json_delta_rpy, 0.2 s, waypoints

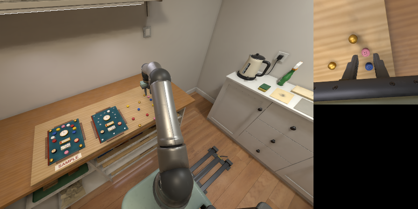R 666 -253 62, -1 0 -100, -18 -98 0, 31. Base. Camera 0 105 699, 58 -39 -72, -56 -83 0

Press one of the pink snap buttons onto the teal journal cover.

{"arm": {"position": {"x": 0.2, "y": 0.6, "z": -0.3}, "rotation": {"roll": -0.1, "pitch": -0.1, "yaw": 0.0}}}
